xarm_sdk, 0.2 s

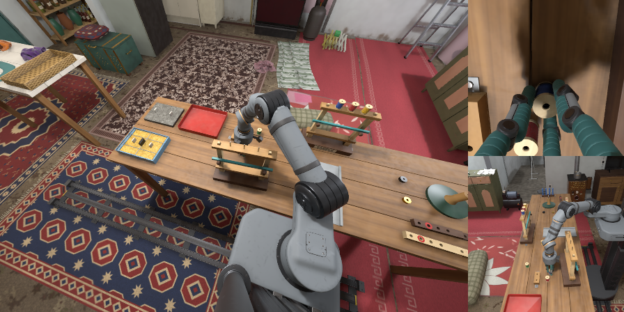R 522 313 25, 0 0 -100, -69 -72 0, 27. Base. Camera 4 190 854, 49 17 -86, 32 -95 0
arm.set_servo_cartesian([522.4, 313.0, 24.6, 179.9, 0.2, -43.7])
arm.set_gripper_position(179)
base.move(0.0, 0.0, 0.0)

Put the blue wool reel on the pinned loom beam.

arm.set_servo_cartesian([522.4, 313.0, 35.3, 180.0, 0.2, -43.8])
arm.set_gripper_position(126)
base.move(0.0, -0.2, 0.0)
